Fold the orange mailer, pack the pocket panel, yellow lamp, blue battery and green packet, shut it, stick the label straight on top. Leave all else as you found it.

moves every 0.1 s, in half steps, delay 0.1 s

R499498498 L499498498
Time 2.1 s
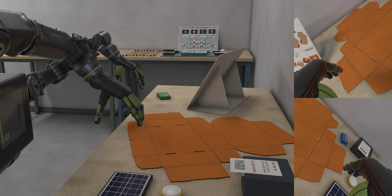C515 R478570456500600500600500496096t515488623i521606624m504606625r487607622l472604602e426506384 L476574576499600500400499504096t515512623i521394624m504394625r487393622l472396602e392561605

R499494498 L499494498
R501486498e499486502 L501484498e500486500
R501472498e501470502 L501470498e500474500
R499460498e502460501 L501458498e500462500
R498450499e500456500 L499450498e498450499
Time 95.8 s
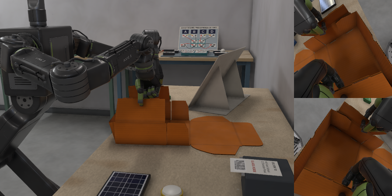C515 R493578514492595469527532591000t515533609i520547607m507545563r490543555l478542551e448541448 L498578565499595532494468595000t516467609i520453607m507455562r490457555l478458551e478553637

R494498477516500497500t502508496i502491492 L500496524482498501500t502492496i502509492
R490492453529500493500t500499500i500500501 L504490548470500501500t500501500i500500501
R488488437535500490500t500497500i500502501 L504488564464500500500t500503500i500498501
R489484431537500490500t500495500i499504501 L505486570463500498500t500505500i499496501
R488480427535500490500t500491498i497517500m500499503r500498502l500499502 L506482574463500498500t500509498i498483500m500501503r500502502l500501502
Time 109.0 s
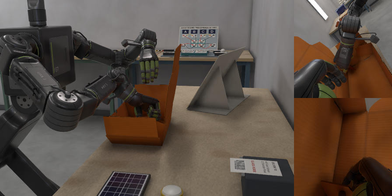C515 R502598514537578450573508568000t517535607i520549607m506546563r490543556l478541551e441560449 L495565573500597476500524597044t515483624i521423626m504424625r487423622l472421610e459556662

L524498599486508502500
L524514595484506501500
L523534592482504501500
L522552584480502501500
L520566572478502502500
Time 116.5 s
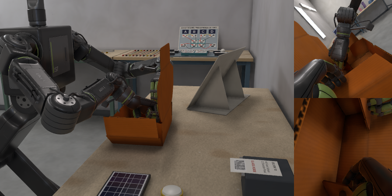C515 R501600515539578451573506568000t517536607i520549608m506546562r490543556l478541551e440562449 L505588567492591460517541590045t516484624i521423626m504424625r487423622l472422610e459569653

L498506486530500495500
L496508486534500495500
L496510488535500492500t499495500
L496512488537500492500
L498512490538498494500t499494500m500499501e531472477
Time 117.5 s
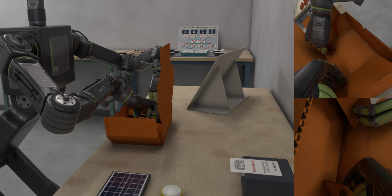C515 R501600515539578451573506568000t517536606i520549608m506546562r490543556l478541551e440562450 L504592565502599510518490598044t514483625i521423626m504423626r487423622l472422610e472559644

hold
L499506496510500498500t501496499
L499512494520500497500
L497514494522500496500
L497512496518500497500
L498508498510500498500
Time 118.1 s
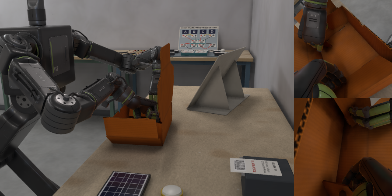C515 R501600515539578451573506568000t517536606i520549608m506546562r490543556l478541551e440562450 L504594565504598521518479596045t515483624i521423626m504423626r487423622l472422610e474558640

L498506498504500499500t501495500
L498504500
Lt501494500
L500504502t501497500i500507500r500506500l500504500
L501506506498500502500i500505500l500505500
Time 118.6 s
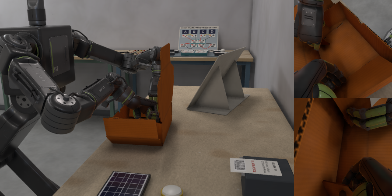C515 R501600515539578451573506568000t517536606i520549608m506546562r490543556l478541551e440562450 L504595565505597525518474595046t515484624i521423626m504423625r487423622l472422610e475557639

L500508510496500501500t501491499i500503499m500502499
L501510516494500501500
L503510518494500501500t500493499
L503512518492500503500m500503500
R498514500 L503514518490498504500
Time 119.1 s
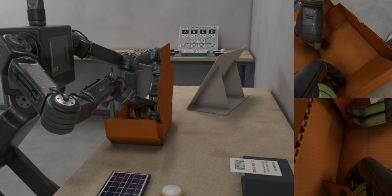C515 R501600514539578451573506568000t517536606i520549608m506546562r490543556l478541551e440562450 L504596566505598519519480596041t515479624i521424625m504422625r487427622l472427610e473559642

L503512516494498503500r500501500
hold
hold
R498518500 L503518516492498503500
R498522500 L504524522481500505500
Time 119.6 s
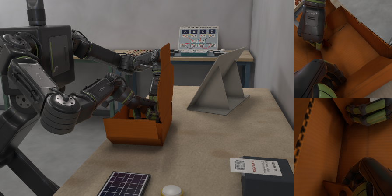C515 R501600514539578451573506568000t517536606i520549608m506546562r490543556l478541551e440562450 L505596566504599513519486597039t515478624i521424625m504422625r487427622l472427610e471560644

R498524500 L504528524481500505500
L504530524489498506500
L503530520497498505500r501501500
L503530518i500505500
hold
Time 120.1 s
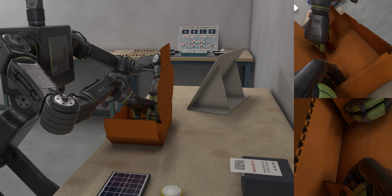C515 R501600514539578451573506568000t517536606i520549607m506546562r490543556l478541551e440562450 L505598568501600497519503598039t515476623i521423625m504422625r487425622l472427610e466564649

L503526516r500501500
hold
Lr500501500
hold
Lr500501500
hold
hold
Lr500501500
hold
hold
hold
Lr500501500
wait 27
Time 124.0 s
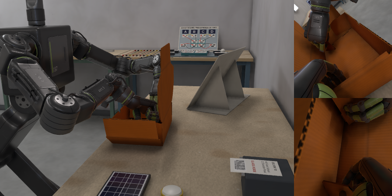C515 R501600514539578451573506568000t517536606i520549607m506546562r490543556l478541551e440562450 L505599568501600497519503598039t515476623i521422625m504421625r487424621l472427610e466564649

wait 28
R496522503t502512493i502489492 L502518510
R495512505t500501499i500499499m500500501 L501512506
R485478519t500498500i500502501 L500508502
R477438532501496504500t500496500i499504501 L500504500
R471418543505488503500t500492499i498513500m500500502r500499502l500499501 L498500498t501496500i500502500m500501500
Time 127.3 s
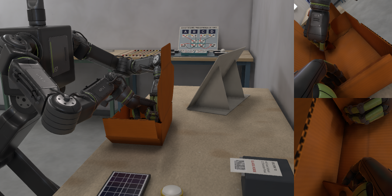C515 R500599516538579451573507568000t517534607i519550608m506546562r490543556l478541551e441562450 L505599568500600499518501598039t515479624i521425625m504423625r487424621l472427610e466564649

R466426550509480507500t499481499i497522499m500499505r500498504l500499503 Lt501492499i500503500m500503500r500501500l500502500
R467450548513474508500t500488499i498518499m500498507r500497505l501498506 Lt501490499i500504500
R475470545516470510500t500495500m500500506r500499506 Lt502489498i500505499
R476480540516468510500t500501501m500499505 Lt502488498i500506499m500504499r500501500l500502500
R478486540516468510500m500499504r500500504l500500502e498488490 Lt502487497i500507499m500505499
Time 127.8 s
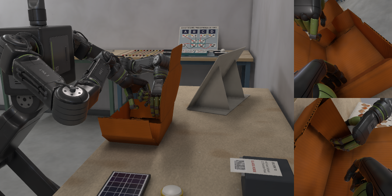C515 R493583529541585466558504581024t516519606i517572607m506545569r490540561l479539556e446557452 L505599568500600500518500598037t515478624i521426625m504424626r487425621l472429610e467564648

R478488540516470512500t500501500m500499503r500500502l500500502 Lt502487497i500507499m500506499r500502500
R478488540516470512500r500500502
R478488540516468510500m500500501l500500502 Li499507499l500501499
R478488540516468510500 Lt501488498
R480488540516470510500 Lr500502500
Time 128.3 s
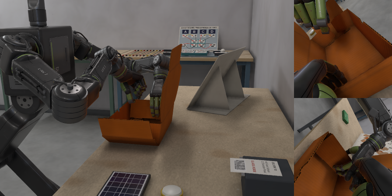C515 R487580541538592491532496595022t516521606i517573607m506544574r490541565l478539559e446555451 L505600567500600500518500598034t515476623i521428625m504426626r487427621l472430609e467564648

R482490537516472510500
R488494524511482506500
hold
hold
hold
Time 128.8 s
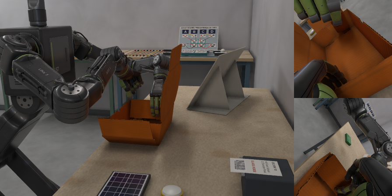C515 R483578550532594508513487598022t516521606i517573607m506544574r490541566l478539560e446556452 L505600568500600500518500598033t515475624i521428625m504426625r487427622l472431609e467564648

R498498498
R498498498
R497498496
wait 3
Rt504502501i500503502m500500501
Rt525515504i499519508m499499515r500499507l501500501
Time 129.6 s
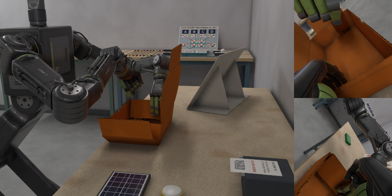C515 R483578549532594508513487598022t516521606i517573607m506544574r490541566l478539560e446556451 L505600568500600500518500598033t515475624i521428625m504426625r487427622l472431609e467564648

Rt544535497i501543506m497529546r498507532l500500516
Rt545552483i505559491m497581544r494547553l492522540
Rt523559469i509545485m499601513r490591532l480564536
Rt496551469i508522487m501574485r493589501l481580507
Ri506509492r500557478l487556487
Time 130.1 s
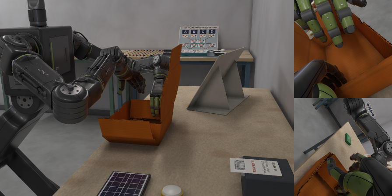C515 R483578549532594508513487598038t570582588i523637603m503632619r481607620l465581605e446556451 L505600568500600500518500598033t515475624i521428625m504426625r487427622l472431609e467564648

Rt490512493i503497502m501506495r502517489l497520487
Rt499496505i499457519m500481511r502497503l499502498
Rt498483516i495412502m500425514r503447520l503478513
Rt489473522i495414464m501398476r506406494l513436507
Rt479471519i497450449m501423442r507412453l519423473
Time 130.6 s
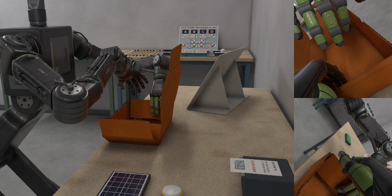C515 R483578549532594508513487598000t557592587i522570613m504594626r485606620l461604599e446556451 L505600568500600500518500598033t515475624i521428625m504427625r487427622l472431609e467564648

Rt481480511i499487466r500453442l514447455
Rr500492464l507485460
Rt496496501i500500494m500500493r501501487l502500483
Rt498497501r501501494l501500495
R501500518t498498500r501500497l501501498
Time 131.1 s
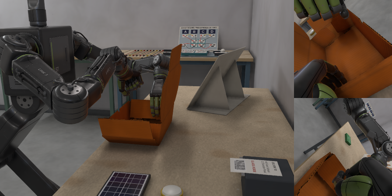C515 R483578549532594508513487598000t536567602i521542565m505540565r490538561l477537556e446556451 L505600568500600500518500598033t515475624i521428625m504427625r487427622l472431609e467564648

R506504552500502500500
R512508575500506500500
R513508581500506500500
R512518573502504500500 Lt501487497i500508499m500506499r500502500l500501500
R508536560502504498500
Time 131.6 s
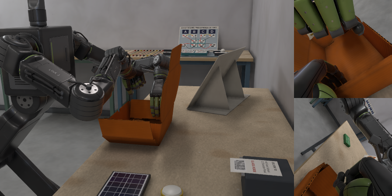C515 R486581565532594507517487598000t535565602i521542564m505540564r490538559l478538554e454558465 L505600568500600500518500598032t515474624i521428625m504427625r487427622l472431609e467564648

R504544538
R500536514
R498526498
R497524494
R497522496
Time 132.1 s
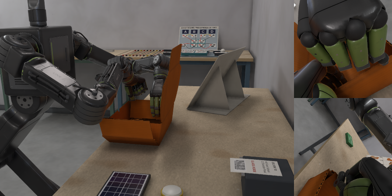C515 R487590572533594507518486597000t534566599i521542564m505540564r490538559l478538554e455564472 L505600568500600500518500598031t515474624i521429626m504428626r487428622l472432609e467564648

hold
hold
Rt501498505
Rt501497506
R495516497 L500500498500502500500t502481494i500510497m500506498r500503499l500501500
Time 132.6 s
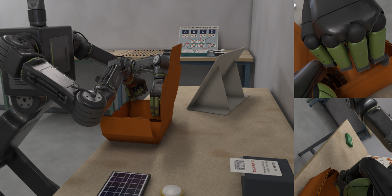C515 R487590572533594509518485597000t534568597i521542564m505540564r490538559l478538554e454565472 L505600568500600500518500598031t515475624i521429626m504428626r487428622l472432609e467564648

R495520497t501496507 L498500500500508500500t502479494m500507498
R495524497t501495508 L498500502500508500500t502478493i500511497m500508498l501502500
R495526495 L499500504i500511498
Rt501494510 L499502506
Rt501492511 L501502506t501481494i499512497
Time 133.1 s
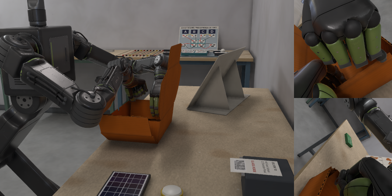C515 R487591572533594510518484597000t534569596i521543564m505540564r490538559l478538554e453566471 L505600568500600499523501597027t516471623i521430625m504429626r487430621l473434609e467564648

hold
Rt501490512 L499502504502500500500
Rt501489513
Rt501488514
Rt501487515
Rt501486515
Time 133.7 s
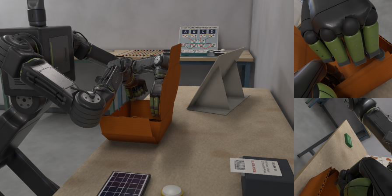C515 R487591572533594510518483597000t534569597i521543564m505540564r490538559l478538554e453566471 L505600569500600500523500597025t516470623i520430625m503429626r487430621l473434609e467564648

R497526496492500499500t502485515
Rt502485516 L500500502
Rt502484516 Lt500483495m501508497
Rt502483516 L499502504t501474490i500518495m501511496r501503500
R497530494 L499506504t502470488i500520494m501512496r501504499
Rt501483516 L499508504t502470487i500521494m500513496l500501500
Rt501482516 L499508506i500521494r500504499
